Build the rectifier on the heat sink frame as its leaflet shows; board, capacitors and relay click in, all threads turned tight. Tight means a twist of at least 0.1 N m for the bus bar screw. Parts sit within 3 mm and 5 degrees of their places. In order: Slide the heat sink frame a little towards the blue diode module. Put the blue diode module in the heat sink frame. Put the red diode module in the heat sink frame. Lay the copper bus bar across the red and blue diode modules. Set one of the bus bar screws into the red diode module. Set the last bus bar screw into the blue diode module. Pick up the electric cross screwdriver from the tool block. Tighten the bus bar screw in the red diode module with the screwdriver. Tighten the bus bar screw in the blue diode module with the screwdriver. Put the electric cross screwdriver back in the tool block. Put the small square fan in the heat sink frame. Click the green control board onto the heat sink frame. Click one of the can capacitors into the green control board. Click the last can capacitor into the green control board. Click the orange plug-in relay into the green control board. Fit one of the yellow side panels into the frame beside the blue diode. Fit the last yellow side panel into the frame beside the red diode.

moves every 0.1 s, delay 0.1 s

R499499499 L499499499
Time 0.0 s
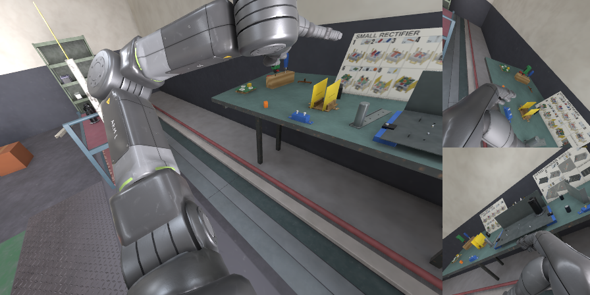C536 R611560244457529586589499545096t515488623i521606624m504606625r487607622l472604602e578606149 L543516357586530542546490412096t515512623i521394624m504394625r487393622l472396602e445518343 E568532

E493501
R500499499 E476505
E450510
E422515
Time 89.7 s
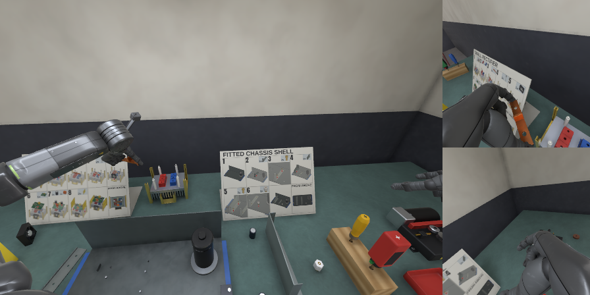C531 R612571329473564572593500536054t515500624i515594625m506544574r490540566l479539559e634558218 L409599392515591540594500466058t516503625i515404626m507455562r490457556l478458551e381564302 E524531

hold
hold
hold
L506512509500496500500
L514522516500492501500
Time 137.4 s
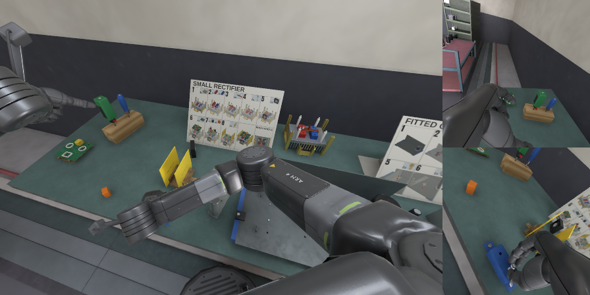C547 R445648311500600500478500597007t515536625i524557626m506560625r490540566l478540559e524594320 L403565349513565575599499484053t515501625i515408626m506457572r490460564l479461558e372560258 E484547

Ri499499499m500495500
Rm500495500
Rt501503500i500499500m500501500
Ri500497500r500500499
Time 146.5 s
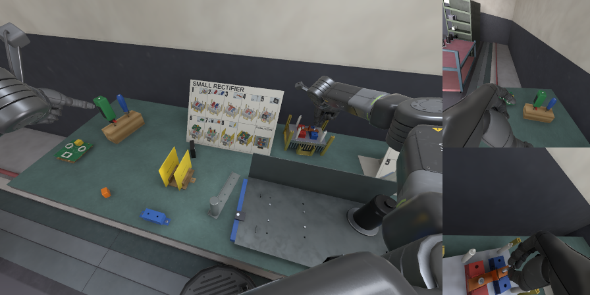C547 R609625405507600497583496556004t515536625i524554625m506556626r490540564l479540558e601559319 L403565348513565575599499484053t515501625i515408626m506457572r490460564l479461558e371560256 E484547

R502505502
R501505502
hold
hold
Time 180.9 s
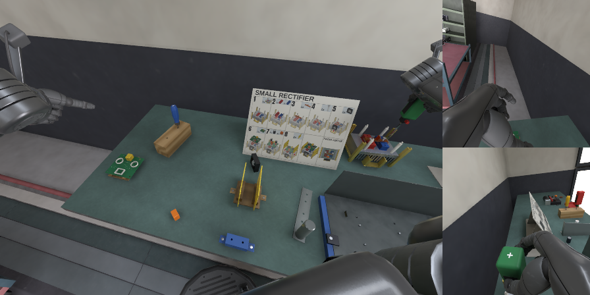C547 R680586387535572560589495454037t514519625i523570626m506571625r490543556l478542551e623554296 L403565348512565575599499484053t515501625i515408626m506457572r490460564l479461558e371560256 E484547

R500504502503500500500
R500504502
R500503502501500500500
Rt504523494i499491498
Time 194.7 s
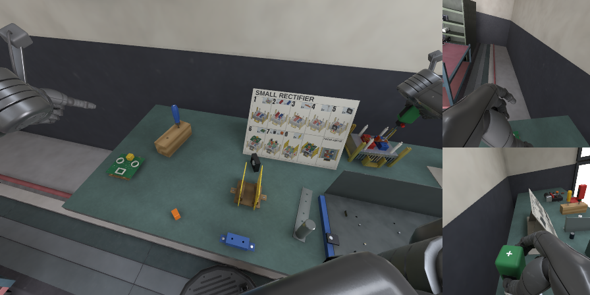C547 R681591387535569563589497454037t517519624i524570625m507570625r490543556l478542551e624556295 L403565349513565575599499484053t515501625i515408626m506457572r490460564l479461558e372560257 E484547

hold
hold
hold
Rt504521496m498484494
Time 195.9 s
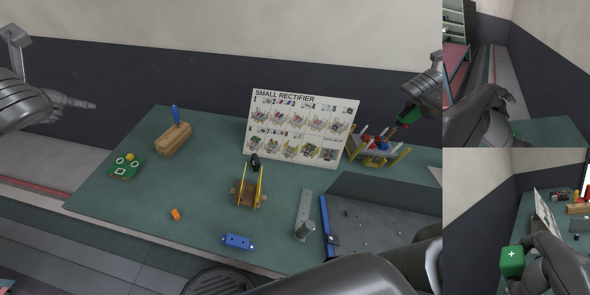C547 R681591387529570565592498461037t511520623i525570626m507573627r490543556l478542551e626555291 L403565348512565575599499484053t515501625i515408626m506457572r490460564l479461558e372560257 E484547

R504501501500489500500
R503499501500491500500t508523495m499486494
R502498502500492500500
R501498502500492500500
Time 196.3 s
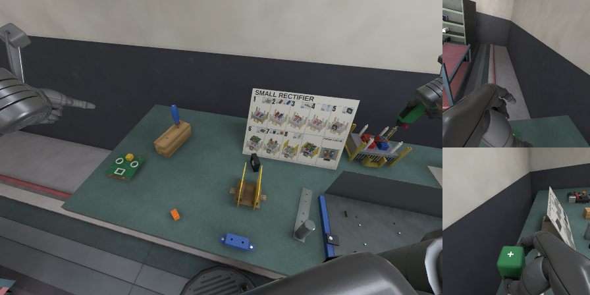C547 R681591387518570569597497478037t515518624i524570625m506571625r490543556l478542551e628556285 L403565348512565575599499484053t515501625i515408626m506457572r490460564l479461558e371560256 E484547

R501499501500493500500
R502499501500496500500t501524495i499491498m500489497
hold
R501500502500501501500t500524495
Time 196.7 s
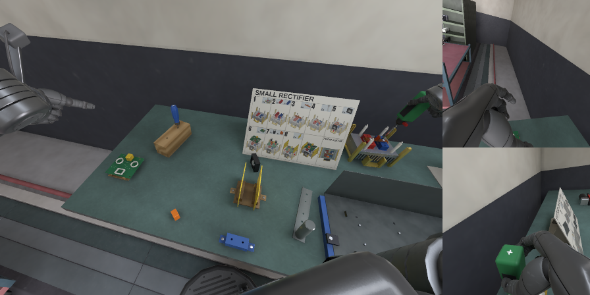C547 R681590387511570571599497488037t519518624i524570625m506569625r490543556l478542551e630556282 L403565348513565575599499484053t515501625i515408626m506457572r490460564l479461558e371560256 E484547

R501500502
R501500502
hold
Rt500524494m500488495
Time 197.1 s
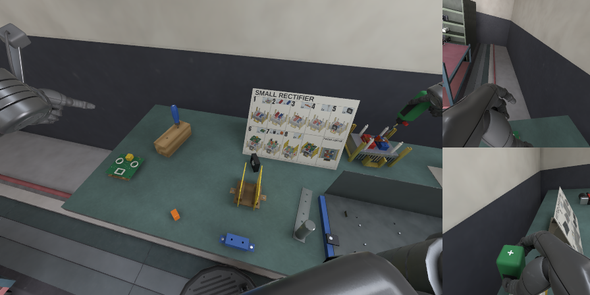C547 R681589387511570571599497487037t518518625i524570626m506570626r490543556l478542551e629556282 L403565348512565575599499484053t515501625i515408626m506457572r490460564l479461558e371560256 E484547

R501501502
hold
hold
hold
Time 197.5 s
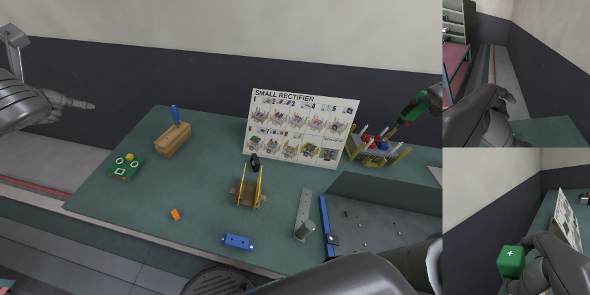C547 R681589387511570571599497487037t516519625i524570625m507570625r490543556l478542551e629556283 L403565348512565575599499484053t515501625i515408626m506457572r490460564l479461558e371560256 E484547

R501486501
R501470501
R501462501
R501459502
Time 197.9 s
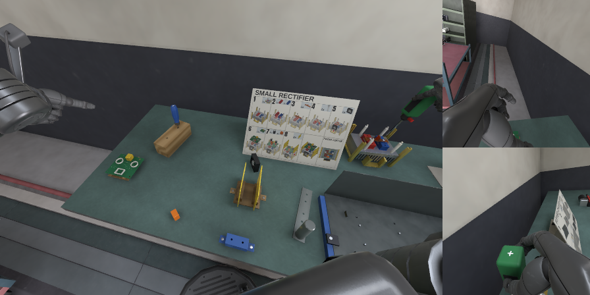C547 R681582387511570571599498487037t516519625i524570625m507571625r490543556l478542551e629555282 L403565348512565575599499484053t515501625i515408626m506457572r490460564l479461558e371560256 E484547

R501457502
R501457502t501523495
R501458502
R500458503
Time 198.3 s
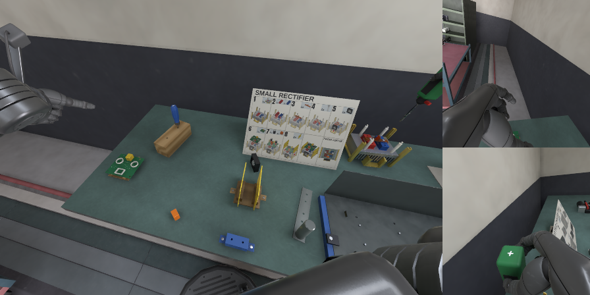C547 R681563387511570570599498487037t516519625i524570625m507571625r490543556l478542551e628553285 L403565348512565575599499484053t515501625i515408626m506457572r490460564l479461558e371560256 E484547

R498458502
R492459502500499499500e495487506
R479466503500497499500e499489500
R466476504500496500500
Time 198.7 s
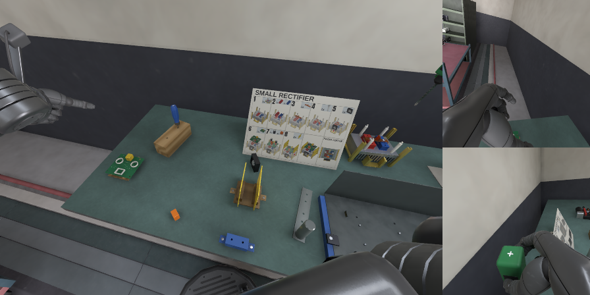C547 R679544387511570570599497487037t515518625i524570625m507571625r490543556l478542551e625547291 L403565348512565575599499484053t515501625i515408626m506457572r490460564l479461558e371560256 E484547

R456491505500494500500
R452504505500493500500
R452511504500493500500
R450513504500493500500
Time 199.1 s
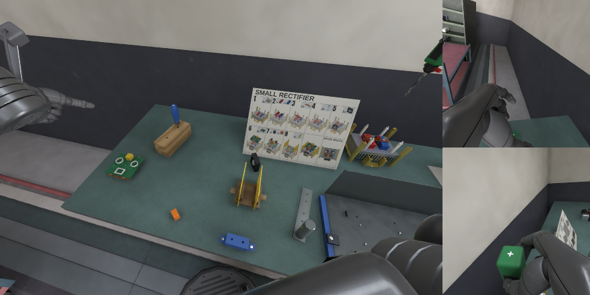C547 R661538388506570571600496495037t515518625i524570625m507571625r490543556l478542551e626547289 L403565348513565575599499484053t515501625i515408626m506457572r490460564l479461558e371560256 E484547

R450513504500493500500
R449514505500492500500
R450514505500492500500
R451513504499493500500
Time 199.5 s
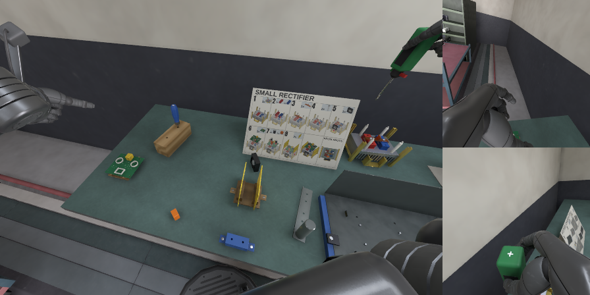C547 R639543389499569572600496506037t515518625i524570625m507571625r490543556l478542551e628550286 L403565348512565575599499484053t515501625i515408626m506457572r490460564l479461558e371560256 E484547

R450512504499493500500
R450512505500493501500
R450513505500493501500
R450512504500493500500e495495508
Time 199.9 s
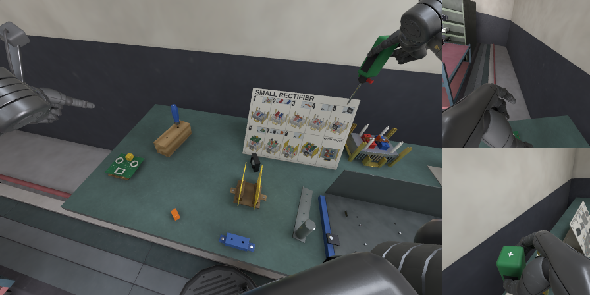C547 R616548390492569571599495516037t515518625i524570625m507571625r490543556l478542551e627550289 L403565348512565575599499484053t515501625i515408626m506457572r490460564l479461558e371560256 E484547

R450512504500492500500e494493510
R450512504499492500500
R451513504499493500500
R451513504500493500500
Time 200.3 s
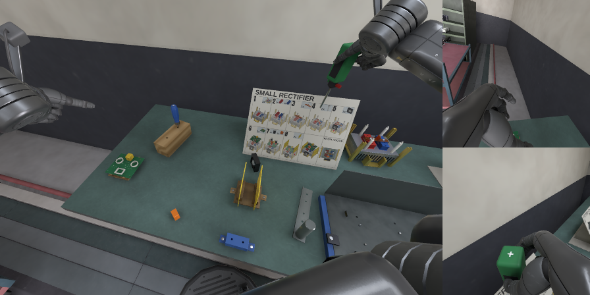C547 R593553391484570570596495527037t515518625i524570625m507571625r490543556l478542551e624548294 L403565348512565575599499484053t515501625i515408626m506457572r490460564l479461558e371560256 E484547

R451512504500493500500
R451512504500493500500
R450512504500493500500
R450512505499493500500e480492522
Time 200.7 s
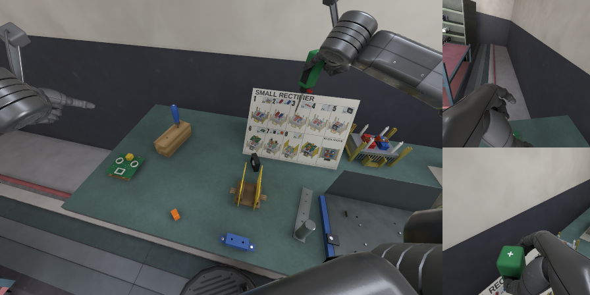C547 R571558392477569568593494536037t515518625i524570625m507571625r490543556l478542551e618547303 L403565348512565575599499484053t515501625i515408626m506457572r490460564l479461558e371560256 E484547

R450511505499493500500e478491522
R450511504500493500500
R450513504500493500500
R451513504500493500500
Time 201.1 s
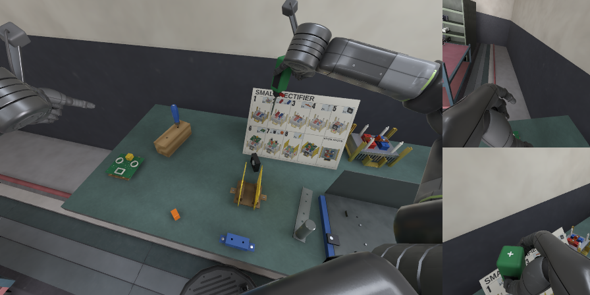C547 R548562393471570565589494546037t515518625i524570625m507571625r490543556l478542551e608544313 L403565348512565575599499484053t515501625i515408626m506457572r490460564l479461558e372560256 E484547

R450512504500493500500
R450512504500493500500
R450512504500492500500
R450512504500492499500
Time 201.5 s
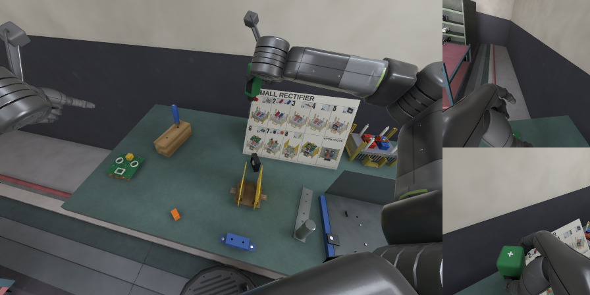C547 R526567394464570562583494555037t515518625i524570625m507571625r490543556l478542551e595545323 L403565348512565575599499484053t515501625i515408626m506457572r490460564l479461558e372560256 E484547

R451512504500493499500e463496516
R450512504500493500500
R450511504500493501500t503524494
R450512504500493500500
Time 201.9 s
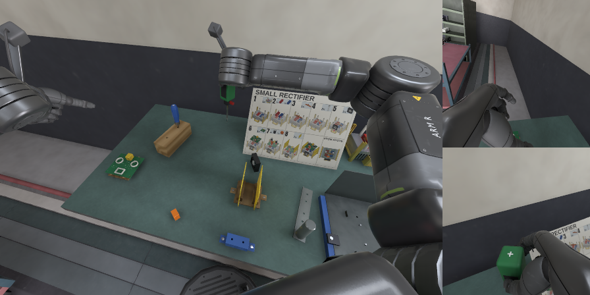C547 R503572395459570558577493564037t515518625i524570625m507571625r490543556l478542551e579545330 L403565348512565575599499484053t515501625i515408626m506457572r490460564l479461558e372560257 E484547

R450512505500493500500
R450512505500493500500
R450512504500493500500
R450512504500493500500
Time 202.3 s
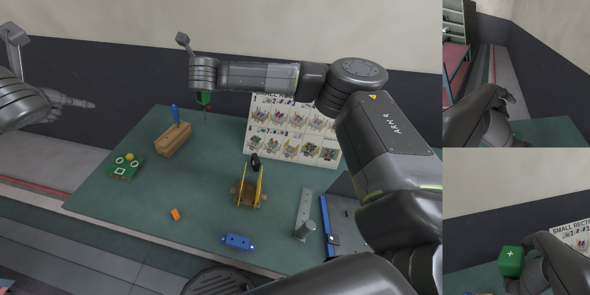C547 R481577396453571553570493571037t516519625i524570625m507571625r490543556l478542551e562547334 L403565348512565575599499484053t515501625i515408626m506457572r490460564l479461558e372560257 E484547

R451512504500493500500
R451512504500493500500
R450511504501493500500
R452512504501494500500
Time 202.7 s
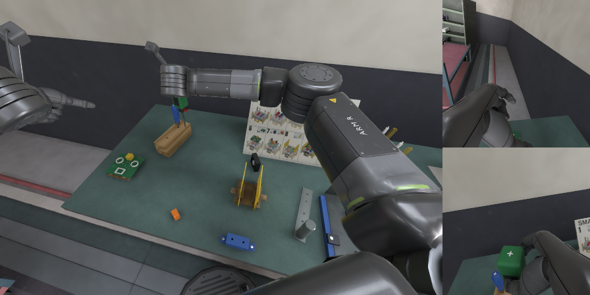C547 R458582397448571548562493578037t516519625i524570625m507571625r490543556l478542551e544550334 L403565348512565575599499484053t515501625i515408626m506457572r490460564l479461558e372560257 E484547

R459518504500494500500
R469523504500496500500
R484523503500498500500
R495518502
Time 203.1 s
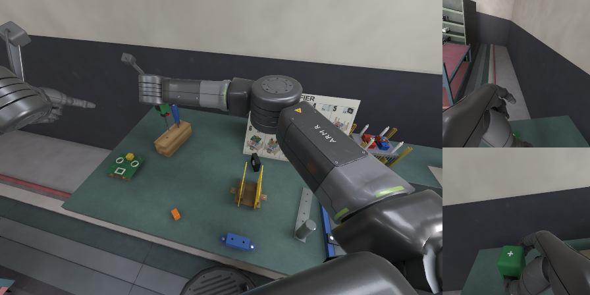C547 R440590398445571543555492583037t516519625i524570625m507571625r490543556l478542551e527555331 L403565348512565575599499484053t515501625i515408626m506457572r490460564l479461558e372560257 E484547

R501513502
R501509502
R501506502
R500504501
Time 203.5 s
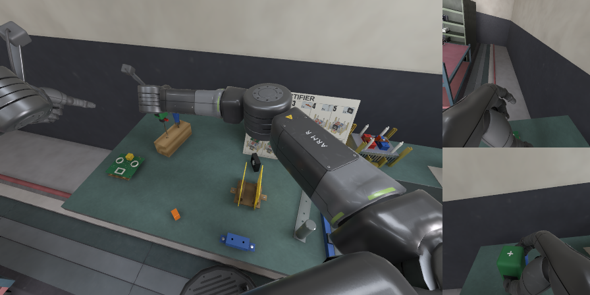C547 R438596398444571543554492583037t516518625i524570625m507570625r490543556l478542551e525558330 L403565348512565575599499484053t515501625i515408626m506457572r490460564l479461558e372560257 E484547

hold
R501501502
hold
hold
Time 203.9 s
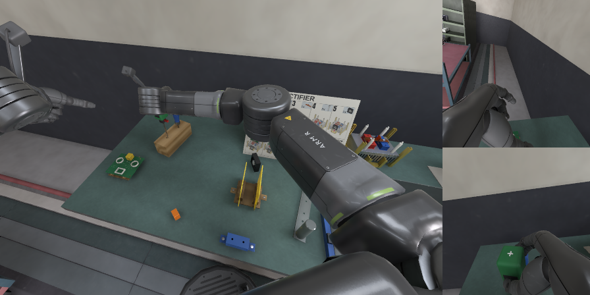C547 R438596398444571543554492583037t516518625i524570625m507570625r490543556l478542551e525559330 L403565348513565575599499484053t515501625i515408626m506457572r490460564l479461558e372560257 E484547

Rt501523494i499492498
R501501501
hold
hold
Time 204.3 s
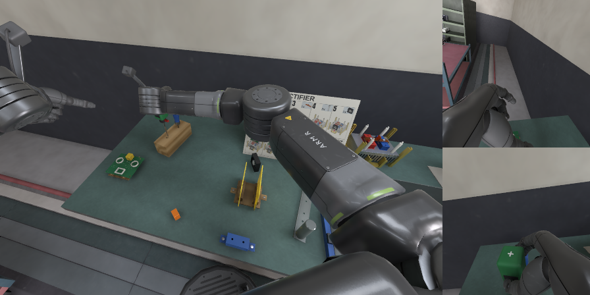C547 R438596398444571543554492583037t515518624i523570625m507571625r490543556l478542551e525559330 L403565348513565575599499484053t515501625i515408626m506457572r490460564l479461558e372560257 E484547

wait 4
R500501501
hold
hold
hold
R500501501
R499501501499501500500
hold
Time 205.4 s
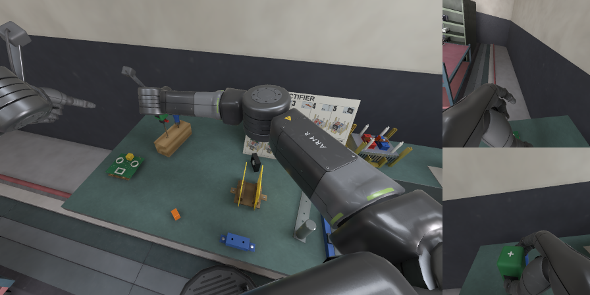C547 R438597398444571543555492583037t515518624i523570625m507571625r490543556l478542551e525559330 L403565348513565575599499484053t515501625i515408626m506457572r490460564l479461558e372560257 E484547

R499501501499501501500
R500502501
R500504501
R501507501
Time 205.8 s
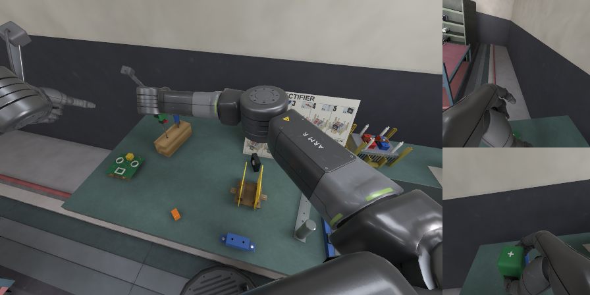C547 R437597398444571543556493583037t515518624i523570625m507571625r490543556l478542551e524559329 L403565348513565575599499484053t515501625i515408626m506457572r490460564l479461558e372560257 E484547

R501510501
R501516502
R500523502
R500527501
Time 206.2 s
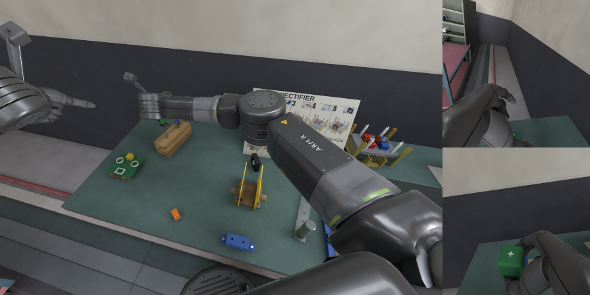C547 R437602398444571543556493583037t515518624i523570625m507571625r490543556l478542551e523561329 L403565348512565575599499484053t515501625i515408626m506457572r490460564l479461558e372560257 E484547

R501527501
R501521502
R501515501
R501508501
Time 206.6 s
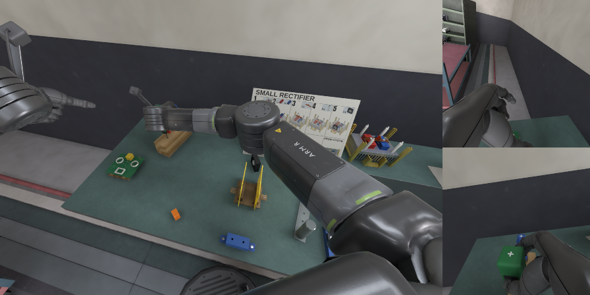C547 R437612398444571543556493583037t515518624i523570625m507571625r490543556l478542551e522567328 L403565348512565575599499484053t515501625i515408626m506457572r490460564l479461558e372560257 E484547

hold
R500501502499500500500
hold
hold
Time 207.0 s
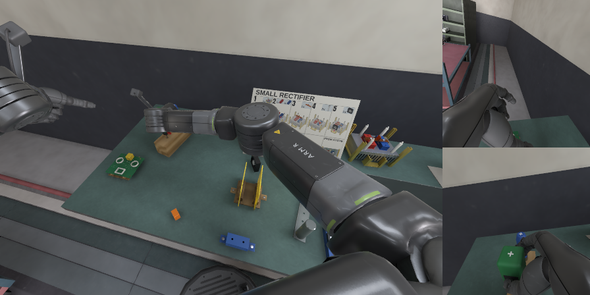C547 R437613398444571543556494583037t515518624i523570625m507571625r490543556l478542551e522568328 L403565348513565575599499484053t515501625i515408626m506457572r490460564l479461558e372560257 E484547

R501503501t502518497i500494499m499491497
Rt501506499i500498500m500497499
Rt500499500i500501500m500501500
R500501502t500499500m500501500
Rt500499500i500502500m500502500
Rt500498500i500502500m500502500
